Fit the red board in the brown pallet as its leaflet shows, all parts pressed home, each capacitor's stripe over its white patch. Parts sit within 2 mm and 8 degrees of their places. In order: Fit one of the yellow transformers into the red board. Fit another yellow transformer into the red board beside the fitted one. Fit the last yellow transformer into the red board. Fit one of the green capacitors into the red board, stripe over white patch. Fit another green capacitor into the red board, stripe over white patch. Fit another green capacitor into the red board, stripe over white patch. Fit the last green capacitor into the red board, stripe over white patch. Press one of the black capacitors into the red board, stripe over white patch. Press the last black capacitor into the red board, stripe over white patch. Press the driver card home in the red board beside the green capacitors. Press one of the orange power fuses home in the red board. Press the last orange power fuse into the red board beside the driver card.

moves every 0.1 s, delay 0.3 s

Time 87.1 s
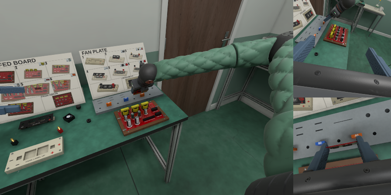C537 R491615417473579556590500544059e627539368 L405567337584527548550496414110e320606203

R520505449e515508489
R519510453
R513518467
R506522483
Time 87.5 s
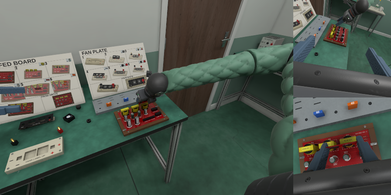C537 R499616395473579555590500544059e637542361 L405568337584527548550496414110e320606203

R502515494
R501506498
hold
hold
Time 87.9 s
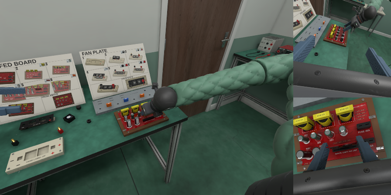C537 R505623382473579555590500544059e641548358 L404568338584527548550496414110e320606204

R501499499
R501501499
R500502499
R500502499
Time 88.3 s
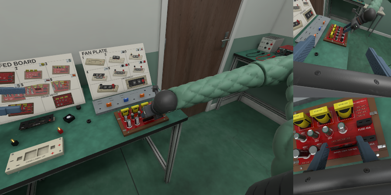C537 R505625381473579555590500544059e641548358 L405568337584527548550496414110e320606203

R500502499
hold
R500500499
hold
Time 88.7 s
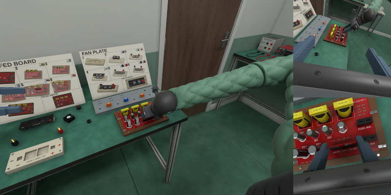C537 R505626381473579555590500544059e641549358 L405568337584527548550496414110e320606203

hold
hold
R500501499
R500504499
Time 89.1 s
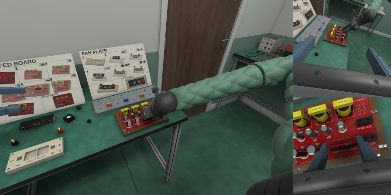C537 R505627381473579555590500544059e641549358 L405568337584527548550496414110e320606203

R500505499e495499504
R500506499
R500507499
R500506499
hold
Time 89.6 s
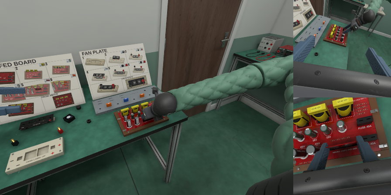C537 R505627381473579556590500544059e640549359 L405568337584527548550496414110e320606204

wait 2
R500501499
R500497499
R500496499
hold
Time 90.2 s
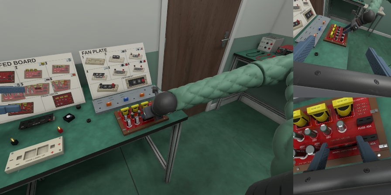C537 R505627381473579556590500544059e640548359 L404567338584527548550496414110e320606204

hold
hold
R500497499
R500498499500500501510
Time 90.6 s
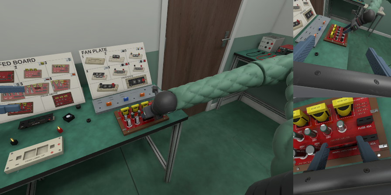C537 R505626381474579555590500544059e641547358 L405567337584527548550496414110e320605204

R500498499500500501506
hold
hold
R500497499
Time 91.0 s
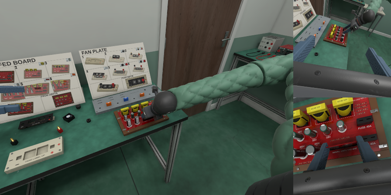C537 R505626381473579555590500544069e641548359 L405567337584527548550496414110e320605204

R500486499
R497475500e495489502
R481476507e479484515
R463483516e456482530
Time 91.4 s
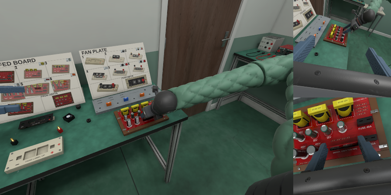C537 R505626381473579555590500544065e641548358 L405567337584527548550496414110e320606204

R451492522e445486536
R448496523501501500478e441489535
R447499522e440493532
R448497522e442493528
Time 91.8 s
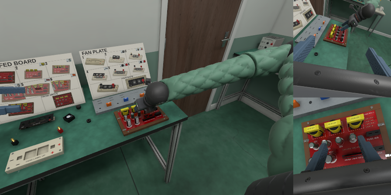C537 R495618386473579555590500544065e633543364 L404568338584527548550496414110e320606204

R448497522e443495525
R450498522e445498521
R449502522e443500518
R452504522501500501500e448503515
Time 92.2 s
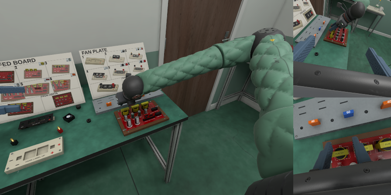C537 R473618396474579555590500543043e610538376 L405568337584527548550496414110e320606203

R465510516e460508511
R481515509
R495512503
R500503500
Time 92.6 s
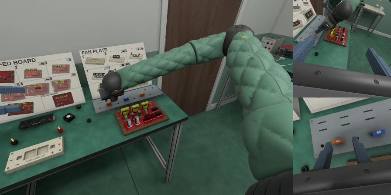C537 R452619405473579556590500543043e589537384 L405568337584527548550495414110e321606203

hold
hold
hold
hold
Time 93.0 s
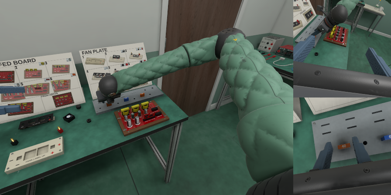C537 R448623407473578556590500543043e583539385 L405567337584527548550496414110e320605203

R502499500
R503499500
hold
hold
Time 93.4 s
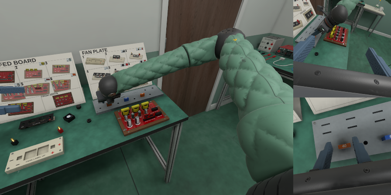C537 R448624407473578556590500543043e583540385 L405568337584527548550496414110e321605203

hold
R501506500
R501513500500499500500
R502516500
R501512500e492508502
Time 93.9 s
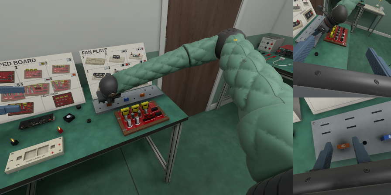C537 R449624407473578556590500543043e583540385 L405567337584527548550496414110e321605203

R501507499
R501501499
hold
R502498500500500500460
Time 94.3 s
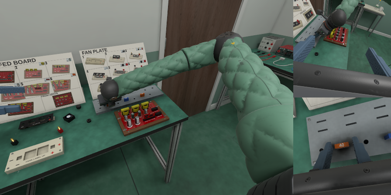C537 R449630407473578556590500544043e582543386 L405567337584527548550496414110e321605203

R501498500500500500460
R501499500500500500461
hold
R501498499
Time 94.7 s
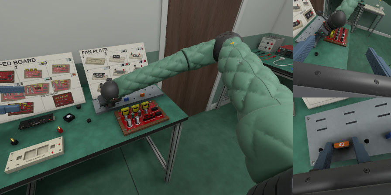C537 R449630407473578556590500544039e582543386 L405567337584527548550496414110e321605203

R501493499
R501486500
R503480500
R506477499e502488498
R517474497
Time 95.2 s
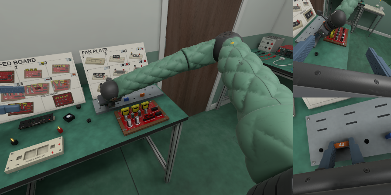C537 R449629407473578556590500544028e582542386 L405567337584527548550496414110e321605203

R531472495
R544481494
R551492493e546500485
R553498493e547503483
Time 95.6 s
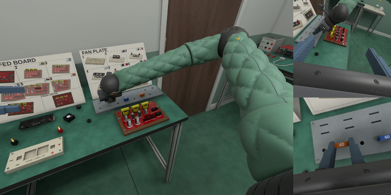C537 R453619406473578556590500544028e592537383 L405568337584527548550496414110e321605203

R553498493e550506480
R553499492e550509478
R554500492e552510474
R553499492500501500500e550510472
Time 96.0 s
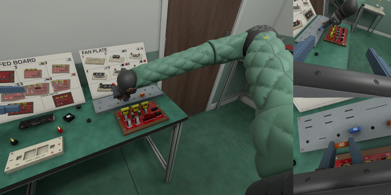C537 R473616403472578556590500544028e613537375 L405567337584527548550496414110e320605203

R553500492e549512469
R552503493e547513467
R548508493e541514468
R533514495
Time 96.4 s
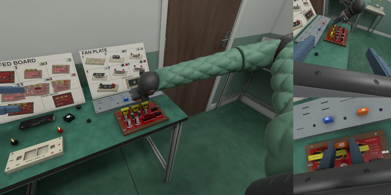C537 R493616401473578556590500544028e630540366 L405567337584527548550496414110e320606203

R517517497
R505513499
hold
hold
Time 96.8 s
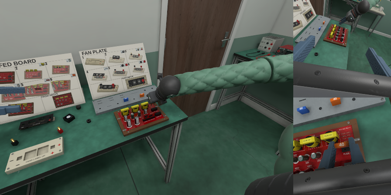C537 R512621399473578556590500543028e648548351 L404568337584527548550496414110e320606204

hold
hold
R501498499
R500499499
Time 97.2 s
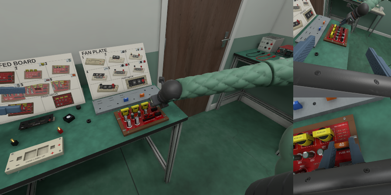C537 R513624398473578556590500543028e649548351 L405568337584527548550496414110e320606203

R500501499500499500500
R499502498
R500502498
R500502499
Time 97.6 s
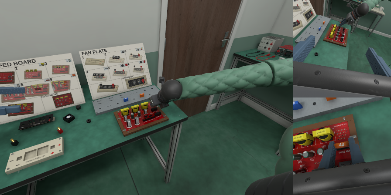C537 R513624398473578556590500544028e649549351 L405568337584527548550496414110e320606204

R500502499
R500502499
hold
R501501499500500500500
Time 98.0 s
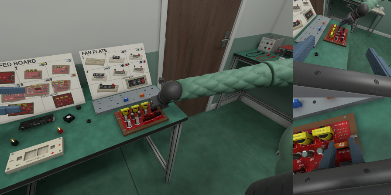C537 R513625398472578556590500544028e649549351 L405568337584527548550496414110e320606204

hold
hold
R501503499
R501506499
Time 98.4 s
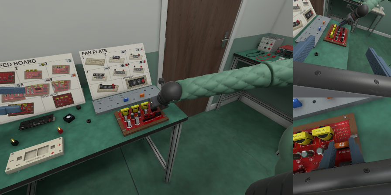C537 R513625398472578556590500544028e649549351 L405568337584527548550496414110e320606204

R500508499
R500509499
R500511499
R501512499
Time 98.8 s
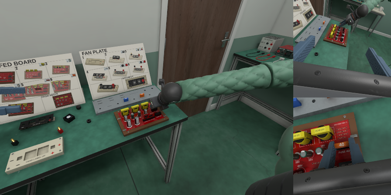C537 R513626398472578557590500544028e649550352 L405568338584527548550496414110e320606204

R501510499
R501509499
hold
hold
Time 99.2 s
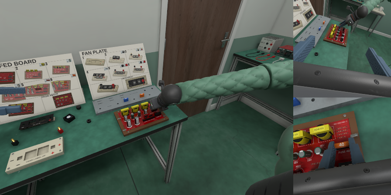C537 R513628399472577557590500544028e649551352 L404568338584527548550496414110e320606204

R501503499
R501498499
R501497499
hold
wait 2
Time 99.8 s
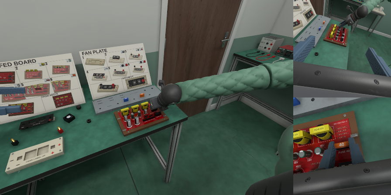C537 R513627398473578556590500544028e649550352 L404568338584527547550495414110e320606204

R501498499
R501499499500500500510
R501499499500500500505
hold
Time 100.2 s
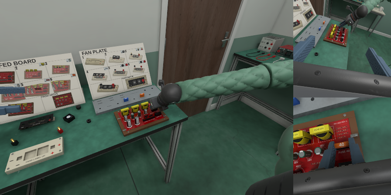C537 R513628398472578556590500544028e649550351 L405568337584527548550496414110e320606203

hold
hold
hold
hold
hold
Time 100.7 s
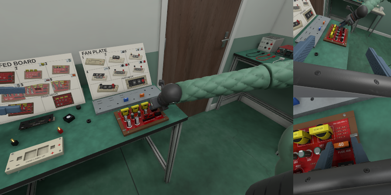C537 R513628398472578556590500544038e649550351 L405568337584527548550496414110e320606203

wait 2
R500497499e496495504
R500487500
R498476503
R490478517
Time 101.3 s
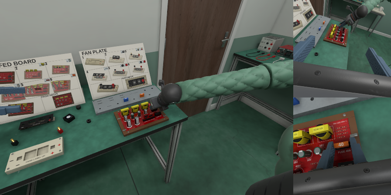C537 R513628398472578556590500544033e649550351 L405568337584527548550496414110e320606204

R481485533e474486522
R475493543e466485528
R474497545499501499510e463490529
R474499545e462493528
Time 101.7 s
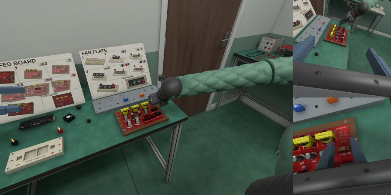C537 R511621401472578556590500544033e648547352 L405568337584527548550496414110e320606204

R476502542e464493525
R482508531e470498520
R490512517e479503514
R496509507
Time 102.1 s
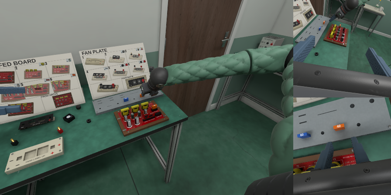C537 R499620423474579555590500543043e631541365 L405568337584527548550495414110e320606203

hold
hold
hold
hold
